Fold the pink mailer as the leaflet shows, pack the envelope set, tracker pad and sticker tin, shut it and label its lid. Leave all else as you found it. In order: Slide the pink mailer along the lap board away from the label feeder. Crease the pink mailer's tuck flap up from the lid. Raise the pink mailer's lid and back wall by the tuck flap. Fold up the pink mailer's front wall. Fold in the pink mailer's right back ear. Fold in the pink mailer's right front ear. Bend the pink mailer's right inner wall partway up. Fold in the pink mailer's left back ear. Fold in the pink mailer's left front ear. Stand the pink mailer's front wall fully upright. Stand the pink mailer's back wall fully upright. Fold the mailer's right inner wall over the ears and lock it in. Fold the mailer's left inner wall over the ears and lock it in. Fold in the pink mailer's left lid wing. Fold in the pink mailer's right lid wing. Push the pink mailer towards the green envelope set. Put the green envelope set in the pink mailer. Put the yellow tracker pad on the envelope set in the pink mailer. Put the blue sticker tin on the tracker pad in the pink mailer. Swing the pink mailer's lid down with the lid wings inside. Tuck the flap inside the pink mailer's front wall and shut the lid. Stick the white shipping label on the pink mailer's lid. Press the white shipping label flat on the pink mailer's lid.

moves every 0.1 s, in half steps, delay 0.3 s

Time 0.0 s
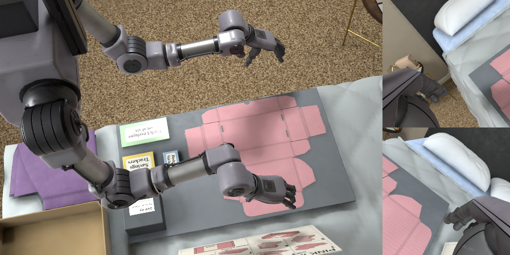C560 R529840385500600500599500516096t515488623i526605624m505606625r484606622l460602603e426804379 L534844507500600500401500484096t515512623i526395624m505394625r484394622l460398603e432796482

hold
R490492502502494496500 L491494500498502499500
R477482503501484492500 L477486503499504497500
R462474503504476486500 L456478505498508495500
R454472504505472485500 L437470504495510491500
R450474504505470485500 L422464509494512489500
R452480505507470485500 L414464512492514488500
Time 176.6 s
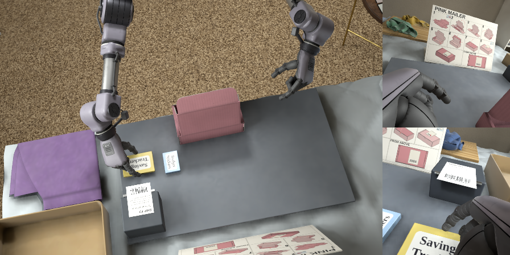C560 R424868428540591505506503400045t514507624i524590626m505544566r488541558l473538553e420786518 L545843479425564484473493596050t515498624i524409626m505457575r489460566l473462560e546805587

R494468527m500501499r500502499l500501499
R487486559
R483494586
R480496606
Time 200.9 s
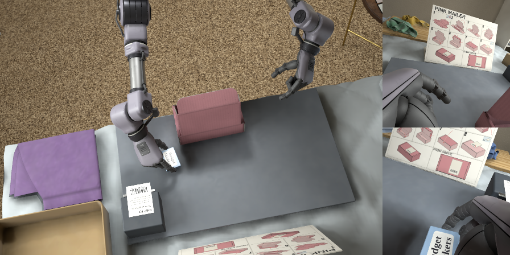C560 R451867430539591512523503403047t514504624i524588626m505544566r488541558l473538553e432792522 L545843480425564484473493596050t515498624i524409626m505457575r489460566l473462560e546805587

R495480503t503515500r500501499l500501499
hold
R500500500
hold
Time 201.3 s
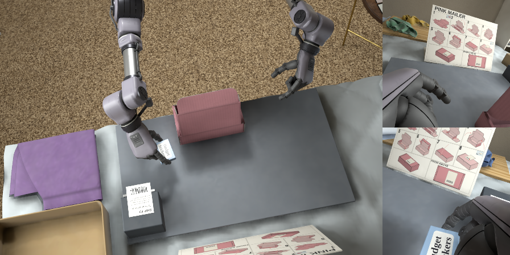C560 R448855431538592512524503403047t515504624i524588626m505545563r488542556l473539552e426794528 L545843480425564484473493596050t515498624i524409626m505457575r489460566l473462560e546805587

R498500502
R491498517500502500500
R481496534500506500500
R471494560500508500500
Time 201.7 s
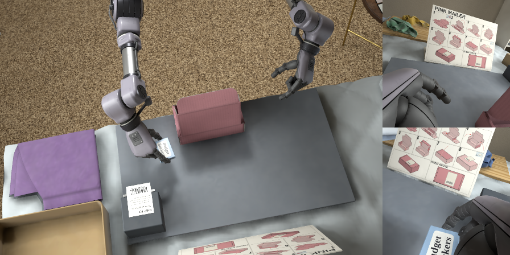C560 R448854431538591513524503403047t515504624i524588626m505545563r488543555l472539551e426794528 L545843480425564484473493596050t515498624i524409626m505457575r489460566l473462560e546805587

R468492580500510500500
R472494595500512498500
R479496602500512498500
R497498603500512498500
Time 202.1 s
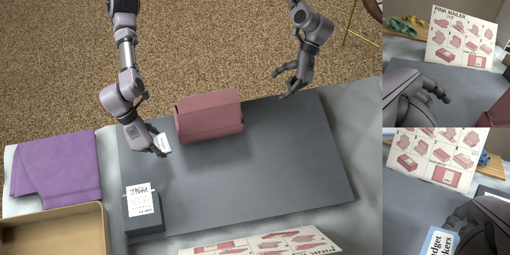C560 R444853438539592511521503402047t515504624i524588626m505545563r488543555l472539551e421797537 L545843479425564484473493596050t515498624i524409626m505457575r489460566l473462560e546805587

R515500601500510500500
R531502590500508500500
R544504569
R565504552502502498500
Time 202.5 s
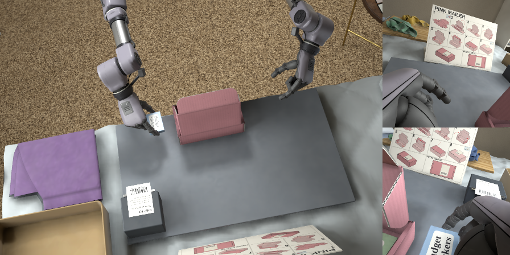C560 R440852458540591507512503401047t515504624i524588626m505545563r488543555l472539551e410798560 L544843480425564484473493596050t515498624i524409626m505457575r489460566l473462560e546805587

R581504540
R597504527
R601504515500500500500
R596502504
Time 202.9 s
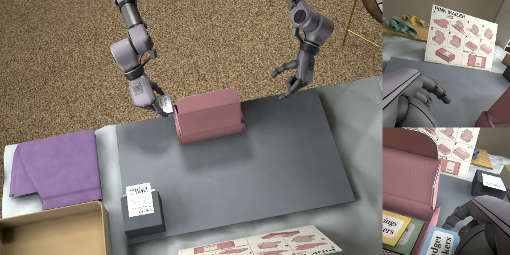C560 R449853474540591506508503400047t515504624i524588626m505545563r488543555l472539551e416801576 L544843480425564484473493596050t515498624i524409626m505457575r489460566l473462560e546805587

R585502499
R563502497
R539500496
R518500499
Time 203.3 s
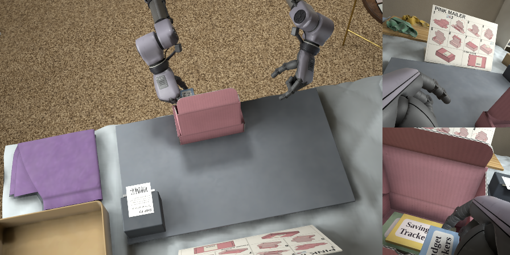C560 R469853478540591506508503400047t515504624i524588626m505545563r488543555l472539551e440805580 L545843480425564484473493596050t515498624i524409626m505457575r489460566l473462560e546805587

hold
hold
hold
R507500481
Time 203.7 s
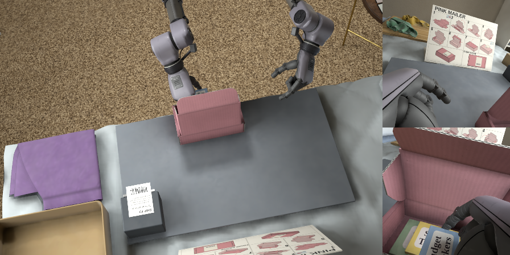C560 R479854478540591506508503400047t515504624i524588626m505545563r488543555l472539551e452805580 L545843480425564484473493596050t515498624i524409626m505457575r489460566l473462560e546805587

R514502460
R518502444
R518508444
R512520461
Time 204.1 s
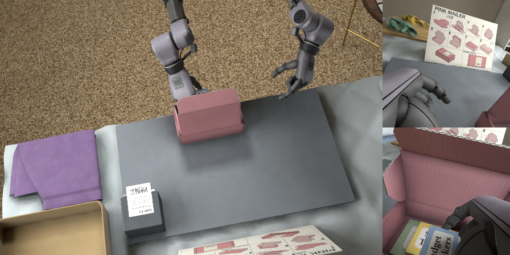C560 R480854477540591506508503400047t515504624i524588626m505545563r488543555l472539551e453805578 L544843480425564484473493596050t515498624i524409626m505457575r489460566l473462560e546805587

R505532482
R501542496
R500544498
R500540498
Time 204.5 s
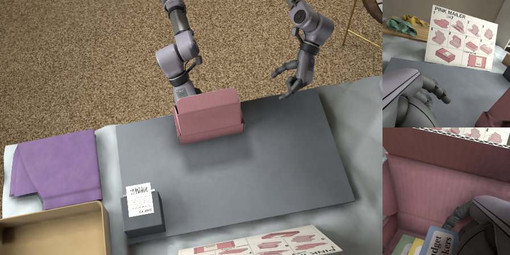C560 R483856466540591506508503400047t515504624i524588626m505545563r488543555l472539551e455805568 L545843479425564484473493596050t515498624i524409626m505457575r489460566l473462560e546805587

R500528500
R500516500
R500506500
hold
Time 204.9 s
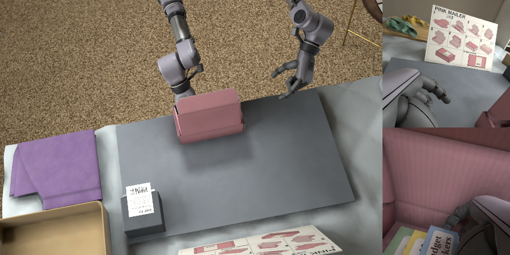C560 R483864465540591506508503400047t515504624i524588626m505545563r488543555l472539551e454805566 L545843480425564484473493596050t515498624i524409626m505457575r489460566l473462560e546805587

hold
Rt502512500i499490500l500501500 L504496501496506497500t500499500
R500498500t501504500i500497500 L506492501493512495500t501496500i500503500
R500480500500498500500t500499500i500501500l500499500 L508490499491514493500t500492500i499507500
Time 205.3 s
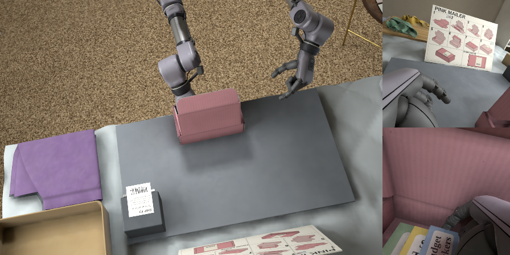C560 R483866465540591506508503400048t516504624i524588626m505545563r488543555l472539551e454805565 L545843480425564484473493596050t515498624i524409626m505457575r489460566l473462560e546805587

R500460502l500499500 L508490499491514493500t500490500i499509500
R500448502t500499500 L508486499489516494500t500498500i500501500m500500499
R499448508t500499500i500501500 L512484500487520492500t501488499i499511499m500500498r500500498l500500498
R493460521t500497500i500503500 L514484500485520492500t500500499i500501500m500500499r500500499l500501500
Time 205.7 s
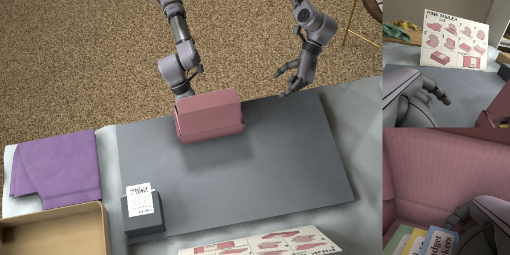C560 R483864465540591506509503400050t516502624i524590626m505545563r488543555l472539551e454805566 L546842480427567486481499598042t515492625i524414626m505457575r489460566l473462560e549805587

R482476538t500496500i500504500 L512486500483522491500t500499500i500503500m500500501r500500501l500500501
R472488550t499498500m500499503r500499503l500499502 L510488501485520492500m500500501r500500501l500500501
R462492553m500499506r500499505l500499504 L512486502485520492500
R453496533r500499505l500500506 L512484500485520494500
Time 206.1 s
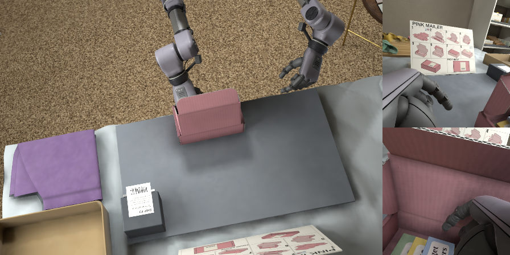C560 R482854468540591506509503400053t516500624i525592626m505545563r488543555l472539551e454805569 L548838480429570489495510599032t515486624i523421626m505457573r489460565l473463559e555805586

R440498511m500500506r500499506l500499505 L512484500483520493500
R422498494m500500506r500499505l500499504 L510484499483520493500
R406498490r500499504 L510484499483520493500
R411496497498498502500l500500502 L512486502482520495500
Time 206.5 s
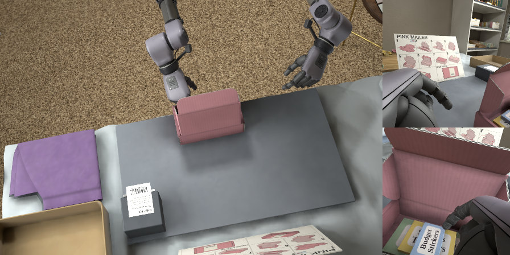C560 R474853477540591506509503400055t515499624i525594626m505544568r488541560l473538556e447805579 L551836480432573492511521597034t515487624i523421626m505457574r489460566l473462560e561805584

R431492502494492501500m500500501r500500501 L514486502482518495500
R456486512488482502500r500500501 L514484502482518495500
R472480514483474506500 L512484502482518495500
R481478517479472507500 L512486502482518495500
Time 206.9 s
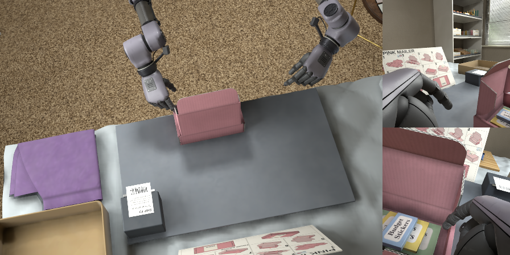C560 R456852476540592506510502401055t515499624i525594626m505544574r489540565l473537559e426803578 L553833480434575492525532591034t515487624i523421626m505457574r489460566l473462560e567804583

R487480516477470505500 L514486502482518495500
R489480519477470505500 L514484500480520497500
R490478515477470505500 L514484500480518497500
R491480517475470502500 L514484502480518497500
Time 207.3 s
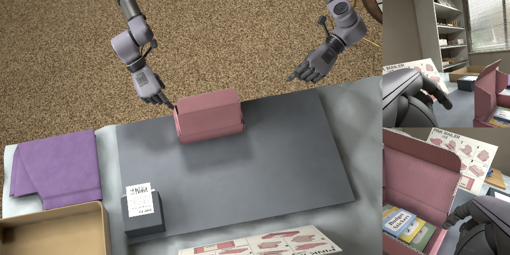C560 R450848479536593500528490404055t515499624i525594626m505544574r489540566l473538560e411798580 L556829481436576491538542582034t515487624i523421626m505457574r489460566l473462560e573802581

R491480517476470500500 L514484502480518497500
R491480517478474501500 L510488501484514500500
R494482513480476501500 L508492499488510500500
R498486514482480499500 L508492501490508501500
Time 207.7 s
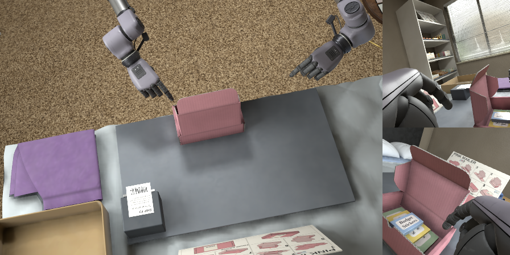C560 R448844482534594492548475416055t515499624i525594626m505544574r489540566l473538560e399792582 L559826481436576488550552569034t515487624i523421626m505457574r489460566l473462560e579800579

R499490510486486500500 L506494501492508501500
R499494506 L504496501
R500498500498498500500 L502498500498502500500
hold
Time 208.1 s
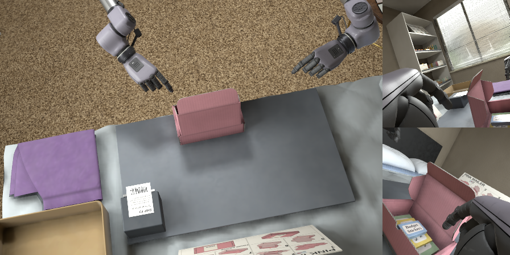C560 R447840484535592484561464429055t515499624i525594626m505544574r489540566l473538560e389784582 L561824481435575486554558560034t515487624i523421626m505457574r489460566l473462560e582798577

R500500500
B500499500
B503492498
B508479495
B513464491
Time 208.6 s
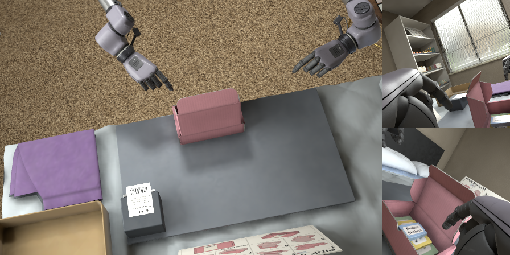C560 R447840485535592483562463431055t515499624i525594626m505544574r489540566l473538560e387783582 L561824481435575486555559559034t515487624i523421626m505457574r489460566l473462560e583798576

B516451488
B518445486
B518447486
B517452487
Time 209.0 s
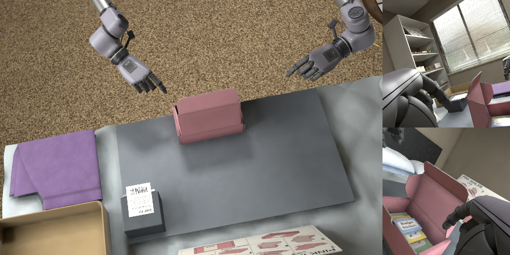C560 R436840480535592482561463430055t515499624i525594626m505544574r489540566l473538560e375783577 L550824474435575487557559558034t515487624i523421626m505457574r489460566l473462560e571798567

B513462490
B508477494
hold
hold
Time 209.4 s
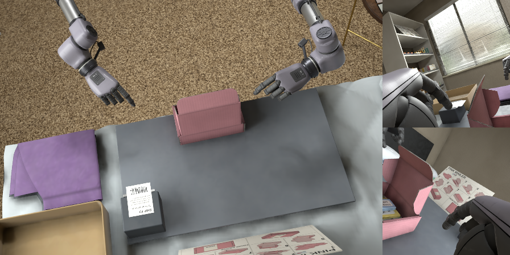C560 R414840471534592481558463428055t515499624i525594626m505544574r489540566l473538560e360783571 L528824461434575489558559556034t515487624i523421626m505457574r489460566l473462560e555798555

hold
hold
hold
hold
